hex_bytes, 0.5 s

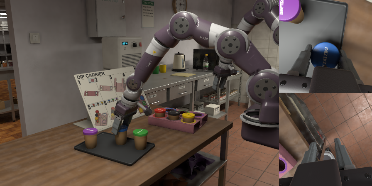R 447 292 1387, -14 95 27, 89 0 46, 40. L -86 377 973, -31 93 21, 55 0 83, 59. Base. Camera 447, 0 23 97, 100 1 0

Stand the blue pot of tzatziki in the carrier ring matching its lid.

8007FA7FF80080080094289F91A63D7E6807841700800800800
